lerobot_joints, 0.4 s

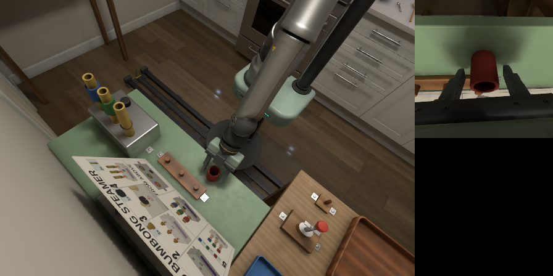R joints -31 26 -14 128 -32 0 46, 518 136 34, 46 5 -89, -11 99 0, 63. Torso joints 510. Camera 759 230 713, -42 -26 -87, -68 73 11
{"j1.pos": -30.7, "j2.pos": 26.4, "j3.pos": -14.1, "j4.pos": 127.5, "j5.pos": -32.3, "j6.pos": -0.5, "j7.pos": 45.6, "grip.pos": 57, "t1.pos": 510.0}

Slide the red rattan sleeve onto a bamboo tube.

{"j1.pos": -30.9, "j2.pos": 26.4, "j3.pos": -14.2, "j4.pos": 127.6, "j5.pos": -32.3, "j6.pos": -0.5, "j7.pos": 45.6, "grip.pos": 21, "t1.pos": 510.0}
